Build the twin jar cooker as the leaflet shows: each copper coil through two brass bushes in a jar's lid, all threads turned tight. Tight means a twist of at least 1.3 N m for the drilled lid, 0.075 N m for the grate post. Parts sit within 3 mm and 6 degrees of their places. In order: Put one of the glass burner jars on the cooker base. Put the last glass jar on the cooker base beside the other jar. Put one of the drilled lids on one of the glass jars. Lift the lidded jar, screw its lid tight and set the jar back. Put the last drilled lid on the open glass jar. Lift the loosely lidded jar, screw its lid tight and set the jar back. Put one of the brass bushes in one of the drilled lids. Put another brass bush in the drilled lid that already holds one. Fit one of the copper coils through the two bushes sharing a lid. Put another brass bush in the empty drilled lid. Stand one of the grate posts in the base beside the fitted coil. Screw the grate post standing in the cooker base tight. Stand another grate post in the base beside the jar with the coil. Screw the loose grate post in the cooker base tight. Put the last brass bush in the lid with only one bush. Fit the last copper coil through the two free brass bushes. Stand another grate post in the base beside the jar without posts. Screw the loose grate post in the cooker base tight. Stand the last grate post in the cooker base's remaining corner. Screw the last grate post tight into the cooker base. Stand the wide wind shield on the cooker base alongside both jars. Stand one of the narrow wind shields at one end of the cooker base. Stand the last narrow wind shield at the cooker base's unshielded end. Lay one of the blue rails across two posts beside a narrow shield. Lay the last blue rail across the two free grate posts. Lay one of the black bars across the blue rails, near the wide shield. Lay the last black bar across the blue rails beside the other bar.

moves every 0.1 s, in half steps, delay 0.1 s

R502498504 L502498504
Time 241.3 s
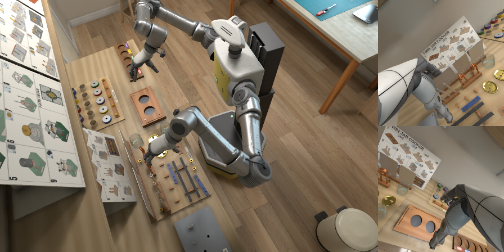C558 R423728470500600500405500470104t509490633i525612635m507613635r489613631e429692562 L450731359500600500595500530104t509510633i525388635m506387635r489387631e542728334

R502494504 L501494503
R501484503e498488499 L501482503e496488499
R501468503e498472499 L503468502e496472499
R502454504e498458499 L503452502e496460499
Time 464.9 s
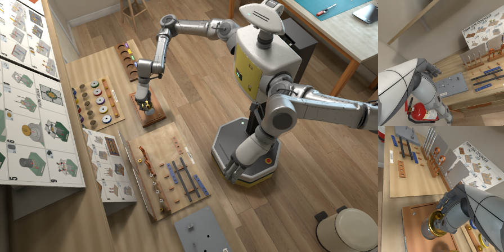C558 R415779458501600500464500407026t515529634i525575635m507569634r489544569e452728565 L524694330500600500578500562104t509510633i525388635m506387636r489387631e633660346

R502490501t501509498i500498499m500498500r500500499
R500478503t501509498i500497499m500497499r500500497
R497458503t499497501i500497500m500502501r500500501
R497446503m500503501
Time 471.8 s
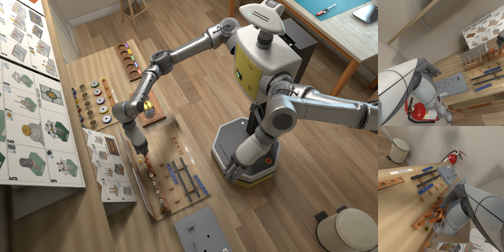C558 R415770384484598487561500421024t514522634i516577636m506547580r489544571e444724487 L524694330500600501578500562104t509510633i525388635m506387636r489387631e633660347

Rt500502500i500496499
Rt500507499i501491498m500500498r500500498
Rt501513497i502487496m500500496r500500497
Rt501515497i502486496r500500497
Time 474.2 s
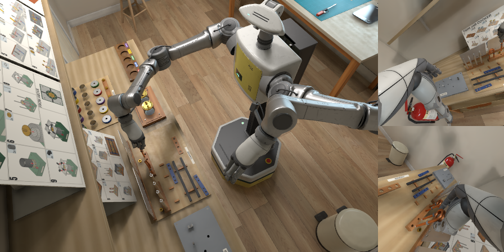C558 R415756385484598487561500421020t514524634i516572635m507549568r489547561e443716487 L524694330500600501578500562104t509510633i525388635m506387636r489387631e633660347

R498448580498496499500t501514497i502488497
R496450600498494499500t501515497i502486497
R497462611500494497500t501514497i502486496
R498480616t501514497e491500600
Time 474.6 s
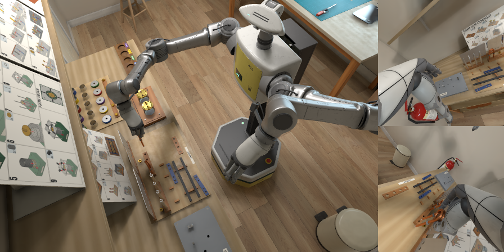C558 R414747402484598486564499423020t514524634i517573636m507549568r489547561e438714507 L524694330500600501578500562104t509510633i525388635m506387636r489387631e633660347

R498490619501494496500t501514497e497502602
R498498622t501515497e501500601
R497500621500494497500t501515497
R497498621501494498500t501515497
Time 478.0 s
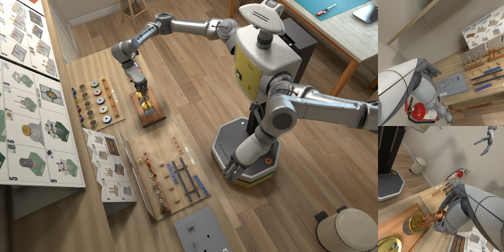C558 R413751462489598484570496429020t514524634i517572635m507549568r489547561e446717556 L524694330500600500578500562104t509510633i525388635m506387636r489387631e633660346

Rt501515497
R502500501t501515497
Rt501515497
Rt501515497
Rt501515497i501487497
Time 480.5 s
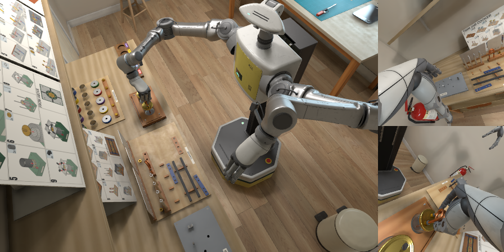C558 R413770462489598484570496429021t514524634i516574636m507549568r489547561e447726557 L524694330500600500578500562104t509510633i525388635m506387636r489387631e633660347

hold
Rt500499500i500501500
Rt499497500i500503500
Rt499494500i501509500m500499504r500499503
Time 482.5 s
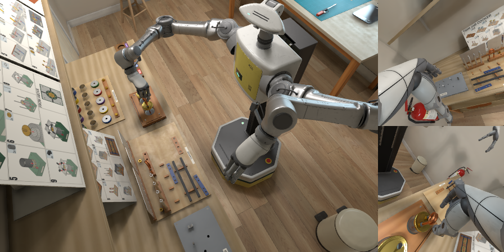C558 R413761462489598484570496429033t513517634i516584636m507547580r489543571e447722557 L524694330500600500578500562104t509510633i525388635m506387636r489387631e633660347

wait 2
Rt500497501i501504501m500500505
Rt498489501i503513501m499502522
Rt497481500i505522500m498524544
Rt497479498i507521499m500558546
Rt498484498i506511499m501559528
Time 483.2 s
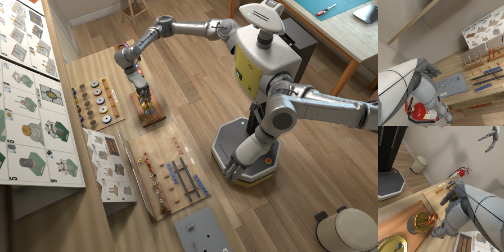C558 R413761462489598484570496429064t510501635i520604637m505560618r489543571e447722557 L524694330500600500578500562104t509510633i525388635m506387636r489387631e633660347

Ri504506499
Rm501515500
hold
Rt501504501i501500500m500498500
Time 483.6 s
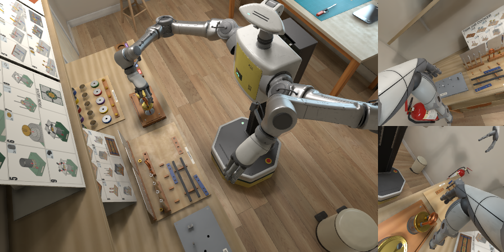C558 R413761462489598484570496429104t509490633i525611635m506610635r489543571e447722557 L524694330500600500578500562104t509510633i525388635m506387636r489387631e633660347

Rt501508501i500496500m500492500
Rt502510501i500493500m500489500
Rt502510500i500492499m500489500
Rt502510500m500490500
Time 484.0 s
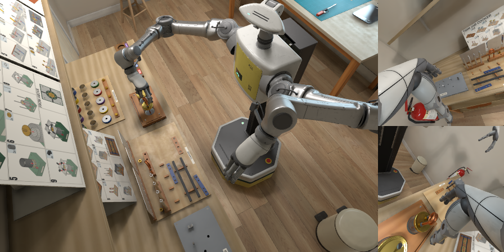C558 R413761462489598484570496429087t510499634i525603637m507602635r489543571e447722557 L524694330500600500578500562104t509510633i525388635m506387636r489387631e633660347

Rt502510500i500495499m500490500
Rt502510500i500493500m500490500
Rt502510500i500490500m500489500
Rt502510500i500490500m500489500
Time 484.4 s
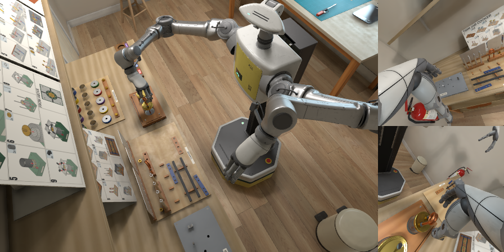C558 R413761462489598484570496429064t512512634i526595635m507589635r489543571e447722557 L524694330500600500578500562104t509510633i525388635m506387636r489387631e633660347

Rt502509500i500490500m500489500
Rt501509500i500490500m500490500
Rt501509500i500489500m500495500
Rt501507500i500489500m500495500
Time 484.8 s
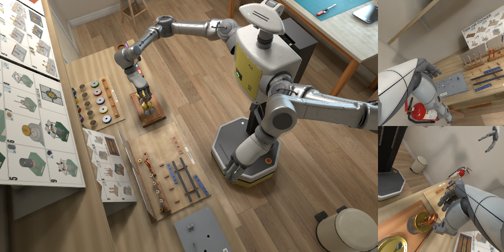C558 R413761462489598484570496429038t514524634i526581635m507575636r489543571e447722557 L524694330500600500578500562104t509510633i525388635m506387636r489387631e633660347

Rt500503500i500495500
Rt500499500m500499500
Rt500504499i500498499m500497499r500500499
R503496500t500501500i500498500m501500500r500500501
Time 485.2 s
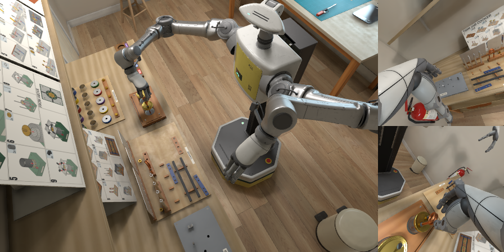C558 R413761462489598484570496429029t515528634i526574635m507572635r489543571e447722557 L524694330500600500578500562104t509510633i525388635m506387636r489387631e633660347

R511482491499504502500t500502500i500499500m500499500r500501500
R521462478499506502500t500506499i500497500m500497499r500500498
R534442463499508504500t500499500i500501500m499500500r500499500
R543434447499510504500t500498500i500500501m500502500r500500501
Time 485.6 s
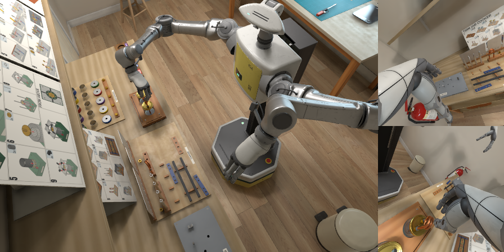C558 R416754458487598484567497426021t516533633i526571635m507569635r489543570e446719556 L524694330500600500578500562104t509510633i525388635m506387636r489387631e633660347

R541444424498514506500r500500501e483476464
R535462406496516505500i500499500e479486448
R524482395496516505500e476496432
R511494391496514505500
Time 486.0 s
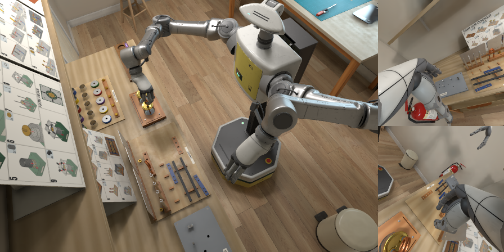C558 R423746440482597485559498419026t515530634i526571636m507572635r489543571e442715546 L524694330500600500578500562104t509510633i525388635m506387636r489387631e633660346

R496500391496514507500
R484500392496512507500
R476506393498512506500
R472514394496512505500
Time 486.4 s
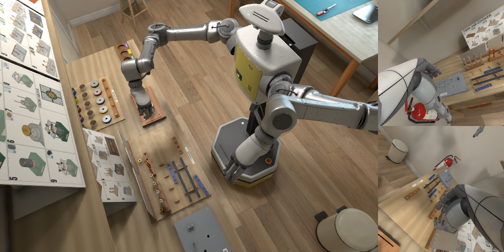C558 R420746417477596486552499415026t515530634i526571635m507572635r489543571e438716527 L524694330500600500578500562104t509510633i525388635m506387636r489387631e633660346

R470534403498510506500
R469554413498508506500
R470572424498508506500
R472584437498506506500e513540435
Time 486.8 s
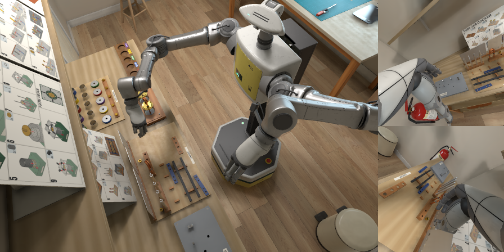C558 R415754400475596487547500412026t515530634i526571636m507572635r489543571e438719512 L524694329500600500578500562104t509510633i525388635m506387636r489387631e633660346

R474592444496506505500e515542436
R475596447
R475592449499504504500
R477584454499504504500
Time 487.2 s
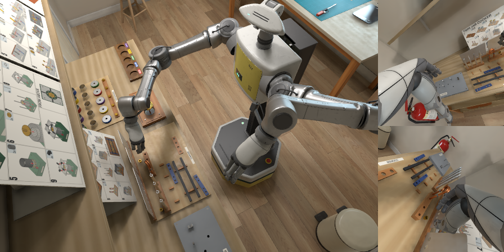C558 R408775386473595487544500410026t515530634i526571635m507572635r489543571e442728495 L524694330500600500578500562104t509510633i525388635m506387636r489387631e633660347

R483566464499504504500
R490544478
R497522492
R500508500499502502500
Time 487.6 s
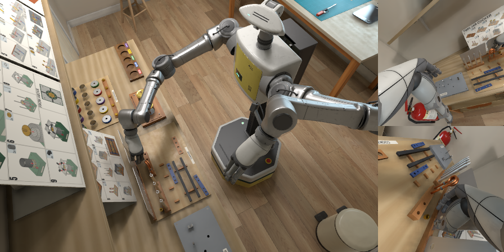C558 R406785380471595487542500409026t515530634i526571635m507572635r489543571e446733487 L524694330500600500578500562104t509510633i525388635m506387636r489387631e633660347

hold
hold
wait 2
R500498506
hold
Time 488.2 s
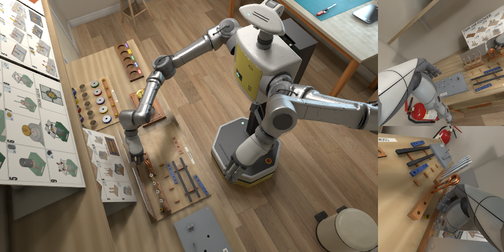C558 R406785380471595487541500409026t515530634i526571635m507572635r489543571e446733487 L524694330500600501578500562104t509510633i525388635m506387636r489387631e633660347

hold
hold
hold
R506508505499500502500
R510520506
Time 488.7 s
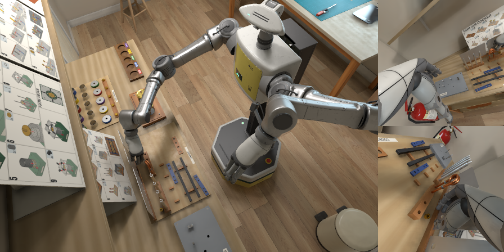C558 R405785380471595487541500409026t515530634i526571635m507572635r489543571e446733488 L524694330500600501578500562104t509510633i525388635m506387636r489387631e633660347

R508528506
R505526504
R502528504
R503528503
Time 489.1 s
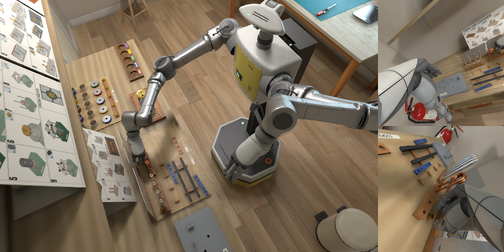C558 R406790381470595487541500409026t515530634i526571635m507572635r489543571e447736488 L524694330500600500578500562104t509510633i525388635m506387636r489387631e633660347

R502526501
R502520501
R502512504
hold
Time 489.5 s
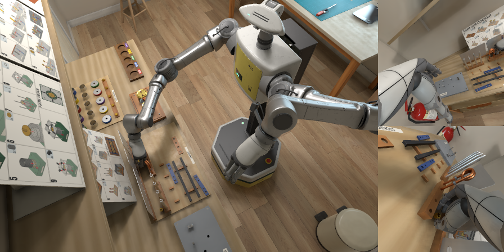C558 R406796381470595487541500409026t515530634i526571635m507572635r489543571e448739487 L524694330500600501578500562104t509510633i525388635m506387636r489387631e633660347

hold
Rt500502501i500496500m500497501
Rt500503501i500495500m500496501
Rt501504500i500494500m500495500
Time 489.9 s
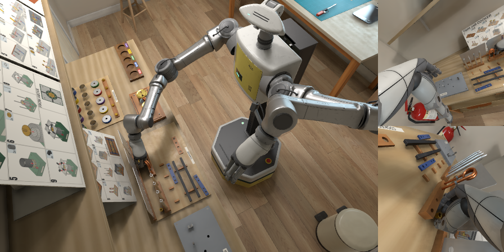C558 R406796381470595486541500409024t515531634i526570636m507570636r489543571e448739487 L525694330500600500578500562104t509510633i525388635m506387636r489387631e633660347

Rt501505500i500494500m500494500
Rt501505500i500494500m500494500
R500500503t501504500i500493499m500494499
Rt501505500i500493499m500494499
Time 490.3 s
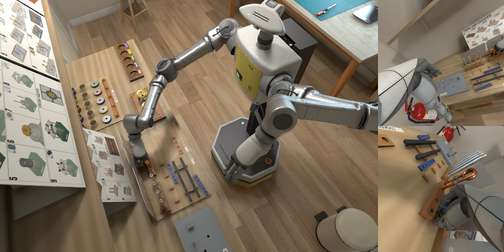C558 R407796381470595486541500409011t516536635i526563636m507563636r489543571e448739487 L525694330500600501578500562104t509510633i525388635m506387636r489387631e633660346

Rt500501499i500498499m500499499
Rt501507498i499498499m500498499r500500499
Rt501511496i499497498m500496498r500500497
Rt501513496i499495498m500495497r500500497
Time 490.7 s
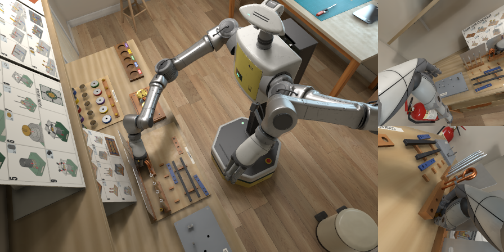C558 R406796381470595487541500409009t516537634i526561635m507562635r489543571e448739487 L524694330500600501578500562104t509510633i525388635m506387636r489387631e633660346

Rt501512496r500500497
Rt501510497i499494498m499495498r500500497
Rt501510497r500500497
Rt501510497r500500497
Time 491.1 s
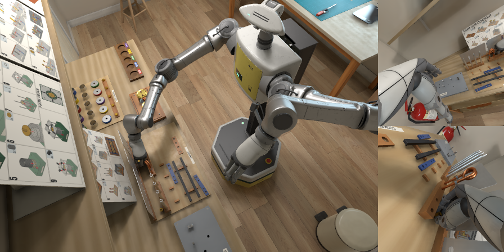C558 R406796381470595487541500409007t517538634i526562635m507561635r489543566e448739487 L524694330500600501578500562104t509510633i525388635m506387636r489387631e633660346

Rt501510497r500501497
Rt501510497r500501497
R503492503t501510497
R503480503t500510497r500501498
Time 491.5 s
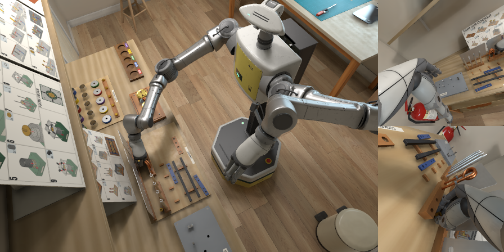C558 R406796381470595487541500409007t517538634i526562635m506560635r489544562e448739487 L524694330500600501578500562104t509510633i525388635m506387636r489387631e633660347

R502466501t500510497
R502460501t500507498i499495498m500498499r500501499e493474502
R502460501t500507498r500501499
R500466503t500507498i499495499
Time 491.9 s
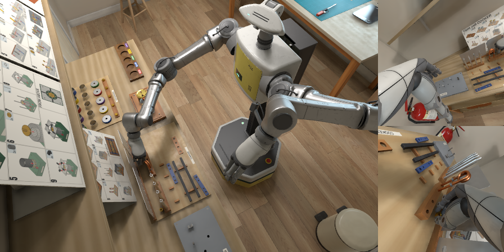C558 R407791381470595487541500409007t517538634i526562635m506560635r489545561e447737488 L524694330500600501578500562104t509510633i525388635m506387636r489387631e633660347

R502474504t500507498r500501500
Rt500507498
Rt500507498i498495498
Rt500507498
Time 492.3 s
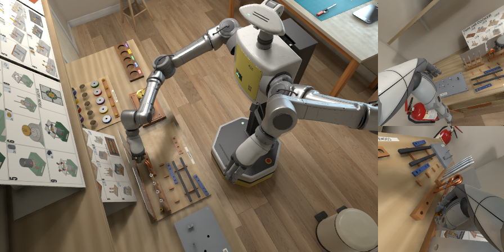C558 R406786381470595487541500409007t517538634i526562636m506561635r489547561e446734489 L524694330500600501578500562104t509510633i525388635m506387636r489387631e633660347

Rt500507498
R505488510t500507498
R507470522500502500500t500507498
R512448539t500507498
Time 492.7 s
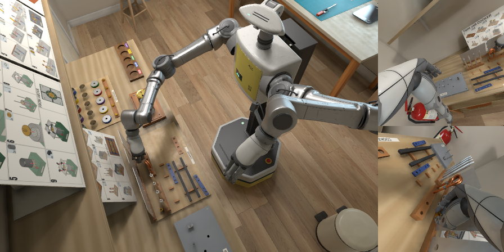C558 R407785382470595487541500409007t517538634i526562635m506561635r489547561e445733491 L524694329500600501578500562104t509510633i525388635m506387636r489387631e633660347

R516426556501502498500t500507498i499494498
R521412565501504496500t500509498
R522406569501504496500t500510497i499493498m500497499
R523408572501504496500t500510497
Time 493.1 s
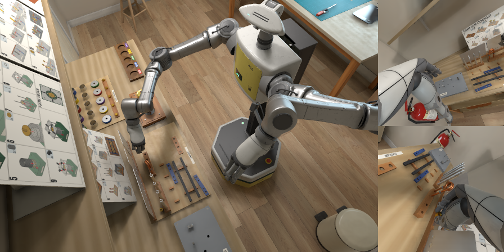C558 R410773391470595488539500408007t517538634i526562635m506561635r489547561e441729502 L524694330500600501578500562104t509510633i525388635m506387636r489387631e633660347

R523412578502504494500t500510497
R522422588502504494500t499510497m500496498e491456579
R520436596502504494500t499510497
R518452608504506493500t499510497i498492497
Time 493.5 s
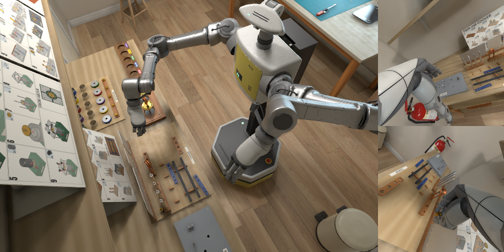C558 R415754409472595489536500407007t517539634i526562636m506561635r489547561e438719523 L524694330500600501578500562104t509510633i525388635m506387636r489387631e633660347

R519470613502506491500t499510497
R516484616502506491500t499510497m500497499
R512494618504506493500t499510497
R504498619505508491500t499510497
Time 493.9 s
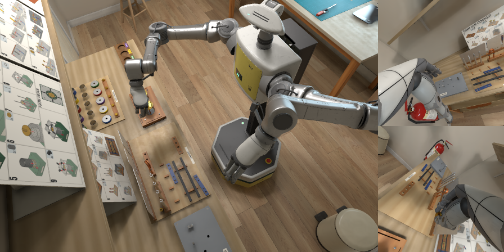C558 R418748431476597491532499405007t517538634i526561636m506561635r489547561e442716544 L524694330500600501578500562104t509510633i525388635m506387636r489387631e633660347

R496498618503508490500t499510497
R486500617502508491500t499510497e537478589
R476502617502508491500t499510497
R466510613503508490500t499510497
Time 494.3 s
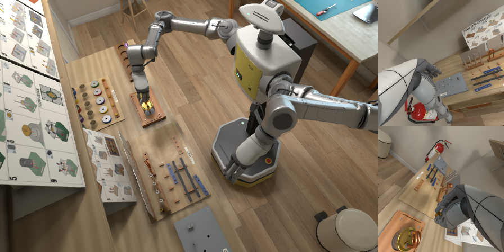C558 R417748455480598494527500404007t517538634i526561636m506561635r489547561e449713564 L524694330500600501578500562104t509510633i525388635m506387636r489387631e633660347

R462524607503508490500t499510497
R457544597504508493500t499510497
R455564583502508494500t499508497i498494497m500498499
R459576570502508494500t499507498i498494498
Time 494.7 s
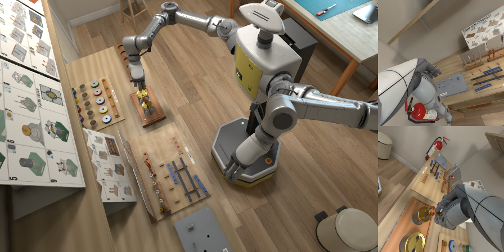C558 R410753474485599496522500402007t517538634i526561636m506561635r489547561e455712573 L524694330500600501578500562104t509510633i525388635m506387636r489387631e633660346

R461580558502506494500t499507498
R467570548503504497500t499508498
R476554535501504498500t499508498e505516504
R487530521t499509497
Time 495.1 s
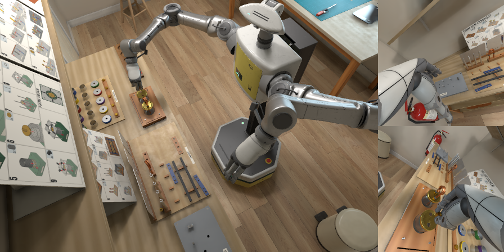C558 R402769486489599498518500402007t516538634i525562636m506561635r489547561e458718576 L524694330500600500578500562104t509510633i525388635m506387636r489387631e633660346

R495512509t498507498i499494498m500499500
Rt498507498
Rt498507498
Rt498507498m500498499
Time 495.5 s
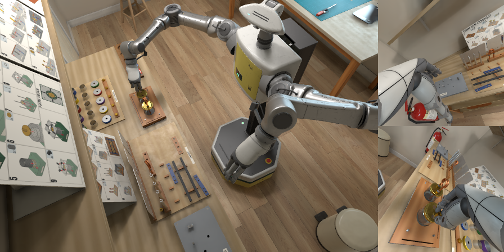C558 R400773489490599498516500401008t516538634i526562636m506561635r489547561e458719577 L524694330500600500578500562104t509510633i525388635m506387636r489387631e633660346

Rt498507498
Rt498507498
R504496498t498507498
Rt498507498
